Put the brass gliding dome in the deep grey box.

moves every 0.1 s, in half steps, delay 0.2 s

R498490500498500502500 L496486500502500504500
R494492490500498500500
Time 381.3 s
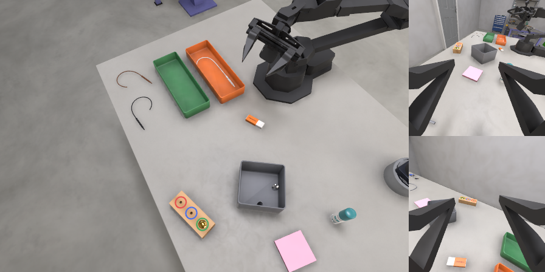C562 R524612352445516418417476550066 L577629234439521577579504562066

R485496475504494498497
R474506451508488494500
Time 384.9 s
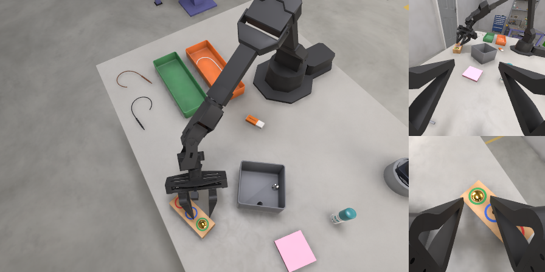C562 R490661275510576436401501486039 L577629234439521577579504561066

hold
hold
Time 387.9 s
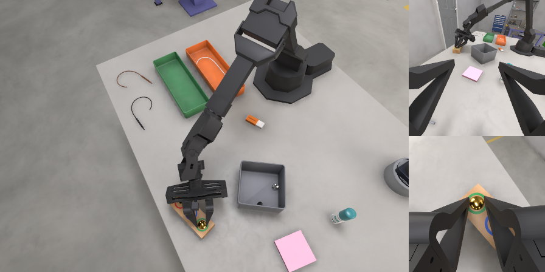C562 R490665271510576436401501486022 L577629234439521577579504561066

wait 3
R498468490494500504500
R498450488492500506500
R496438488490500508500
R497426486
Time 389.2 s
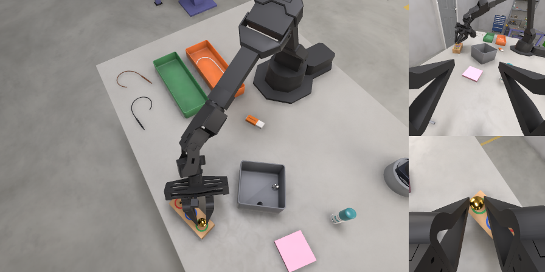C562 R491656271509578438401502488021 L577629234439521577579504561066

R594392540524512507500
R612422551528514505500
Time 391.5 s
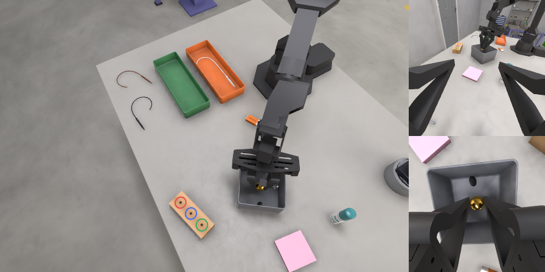C562 R526658294498597474401501514021 L577629234439521577579504561066

R496542498
R496530496
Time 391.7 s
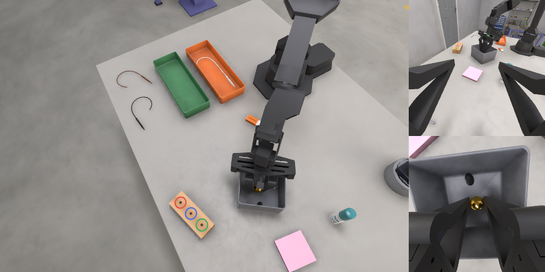C562 R526664294498597474401501514021 L577629234439521577579504561066

hold
R496504496
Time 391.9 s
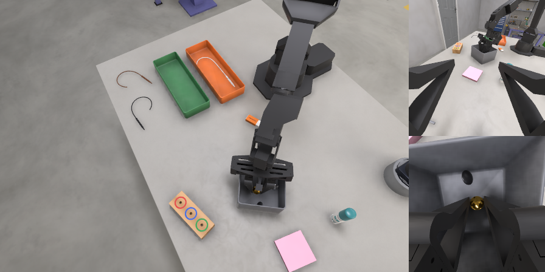C562 R526667294498597474401501514021 L577629234439521577579504561066

R496498498
hold
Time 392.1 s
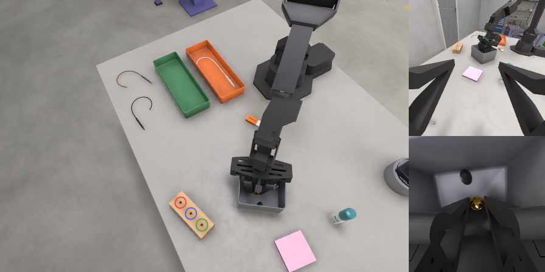C562 R526669294498596474401501514021 L577629234439521577579504561066

R496498500498500500508
hold
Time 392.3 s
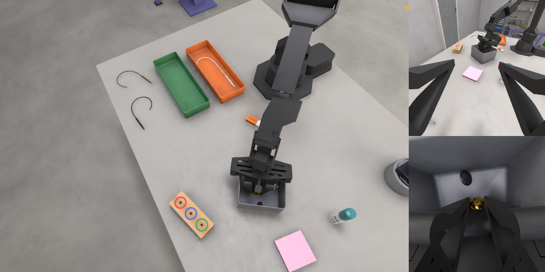C562 R526669294497596474401501514021 L577629234439521577579504561066

hold
hold
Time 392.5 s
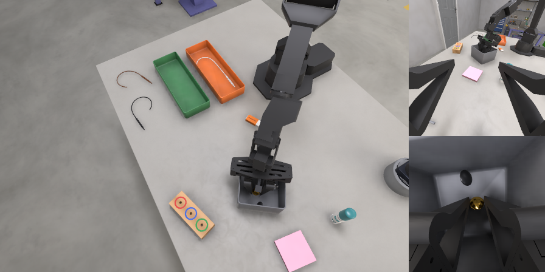C562 R526669294498596474401501514027 L577629234439521577579504561066

R496486496
R492452488492500504500
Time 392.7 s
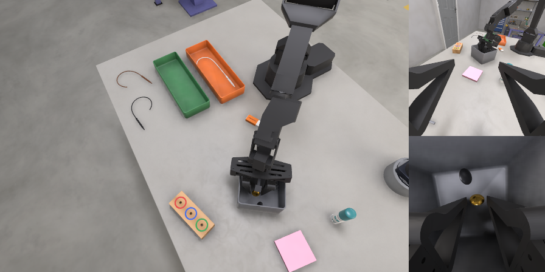C562 R526670294498596474401502514029 L577629234439521577579504561066

R491414480488500506500
R489380478
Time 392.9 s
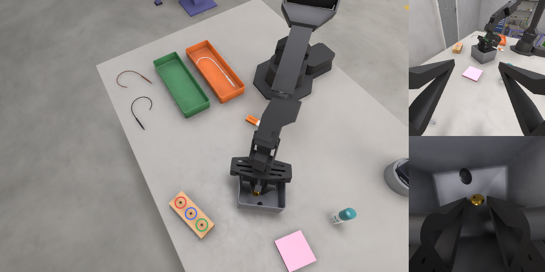C562 R526670294498597474401502514029 L577629234439521577579504561066

R491358480
R494352490488500504500
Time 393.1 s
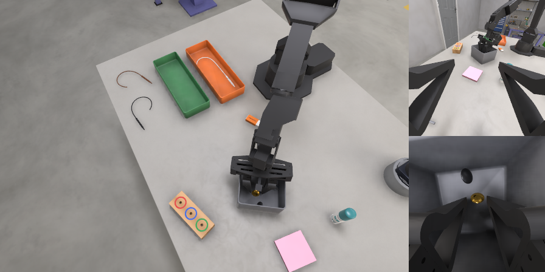C562 R526666294498596474401501513029 L577629234439521577579504561066

R498350498486500503500
R502362512478500503500
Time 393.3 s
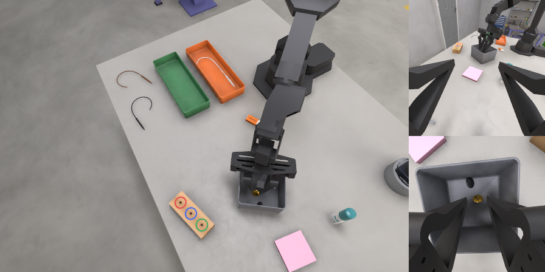C562 R526657293497596472401501513029 L577629234439521577579504561066

R505382522472500505537
R505402526470500505500
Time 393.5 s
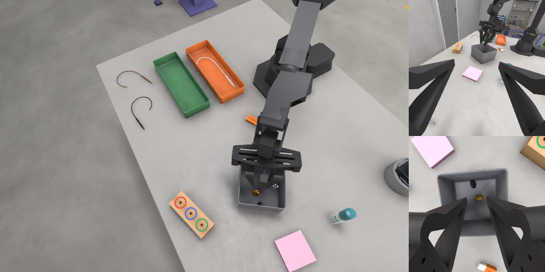C562 R526648294497596471401501513029 L577629234439521577579504561066

R505426524472500505500
R501446516
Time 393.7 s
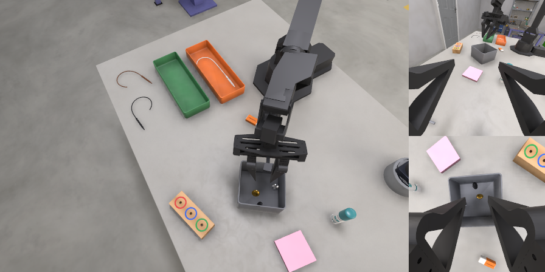C562 R527640296496593464401501513037 L577629234439521577579504561066

R500462508484500503500
hold
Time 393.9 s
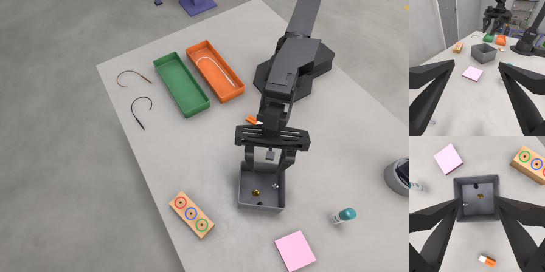C562 R527636298496591459401501512055 L577629234439521577579504561066

R498478500
hold
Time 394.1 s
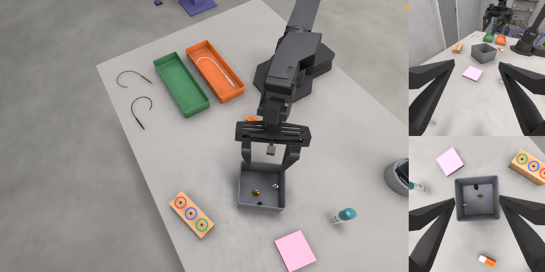C562 R527634298496590457401501512066 L577629234439521577579504561066

hold
hold
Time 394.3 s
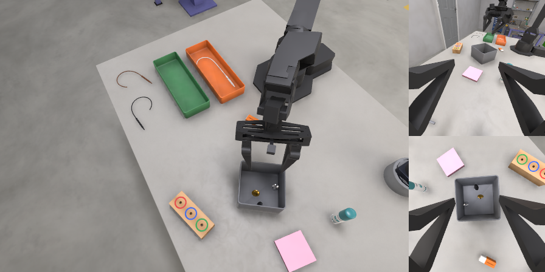C562 R528634298496590456401501512066 L577629234439521577579504561066

hold
hold
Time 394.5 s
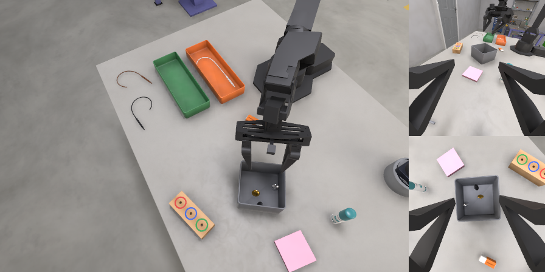C562 R528634298496590456401501512066 L577629234439521577579504561066

hold
hold
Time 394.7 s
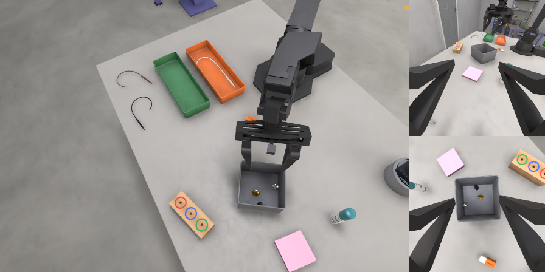C562 R528634298496590456401501512066 L577629234439521577579504561066

hold
hold
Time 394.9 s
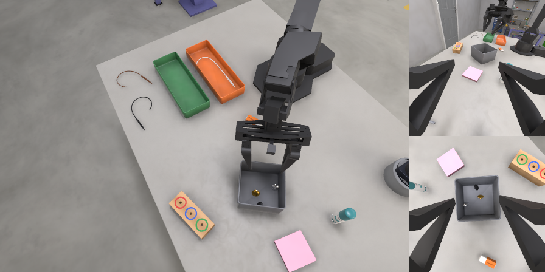C562 R528634298496590456401501512066 L577629234439521577579504561066

done
